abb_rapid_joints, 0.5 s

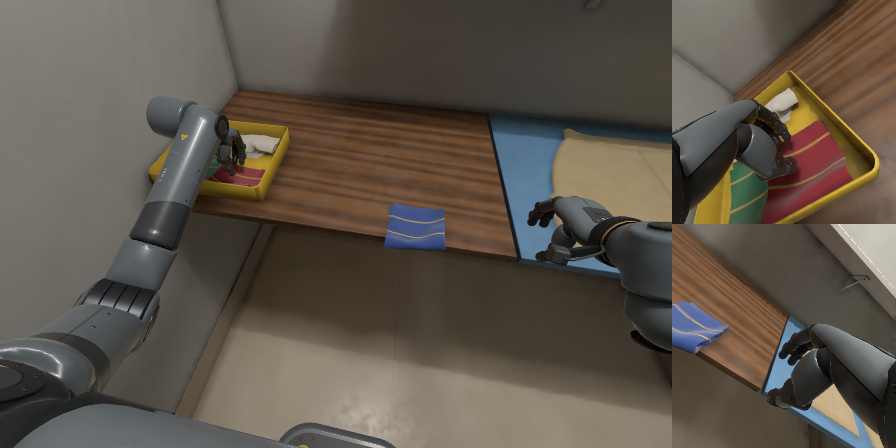R joints 93 106 -125 138 7 -39 100, 514 -279 118, 25 0 -97, 97 0 25, 50, tips 17 13 124, 27 80 125, 6 80 125, -13 40 67. L joints 27 30 2 86 28 -75 5, 668 388 51, 1 -2 -100, -100 -1 -1, 26, tips 17 -25 124, 25 -68 124, 6 -68 124, -13 -40 66. Torso joints 598. Base. Head 11 50. Camera 125 15 547, 62 13 -77, 20 -98 0
T_ROB_R: MoveAbsJ [93.1,105.6,-125.5,138.3,7.4,-39.0,99.7], vmax, fine, tool0;
T_ROB_R: g_MoveTo 50.4;
T_ROB_R: Set_thumb [16.6,13.3,123.8];
T_ROB_R: Set_index [26.6,80.0,124.6];
T_ROB_R: Set_middle [5.6,80.4,124.6];
T_ROB_R: Set_ring [-13.1,40.4,66.9];
T_ROB_L: MoveAbsJ [26.6,29.9,1.9,85.8,27.8,-75.0,4.9], vmax, fine, tool0;
T_ROB_L: g_MoveTo 26.1;
T_ROB_L: Set_thumb [16.8,-25.3,123.8];
T_ROB_L: Set_index [25.4,-67.8,124.1];
T_ROB_L: Set_middle [5.6,-68.0,124.4];
T_ROB_L: Set_ring [-13.1,-40.2,66.3];
Set_torso [597.6];
Set_base [0.0,0.0,0.0];
Set_head [11.4,50.4];

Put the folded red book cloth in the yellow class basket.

T_ROB_R: g_MoveTo 50.3;
T_ROB_R: Set_thumb [16.5,13.4,123.8];
T_ROB_R: Set_index [26.4,79.4,124.4];
T_ROB_R: Set_middle [5.6,79.7,124.9];
T_ROB_R: Set_ring [-13.1,40.4,67.0];
T_ROB_L: MoveAbsJ [25.2,28.7,1.2,85.0,27.1,-72.5,4.9], vmax, fine, tool0;
T_ROB_L: g_MoveTo 25.7;
T_ROB_L: Set_thumb [16.9,-25.3,123.9];
T_ROB_L: Set_index [25.9,-67.8,124.1];
T_ROB_L: Set_middle [5.6,-68.0,124.3];
T_ROB_L: Set_ring [-13.4,-40.9,65.9];
